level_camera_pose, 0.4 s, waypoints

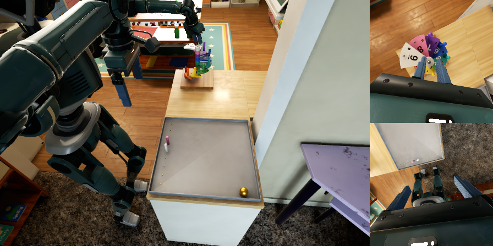R -157 332 444, 0 100 0, -10 0 -100, 110. L 54 530 1129, 26 93 27, 72 0 -70, 26. Base. Camera 801, -3 74 68, 100 4 0
R461583361500600500490500400110 L513632532526593527572500430026 B500500500

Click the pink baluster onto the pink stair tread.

L501643497534593512533500406029
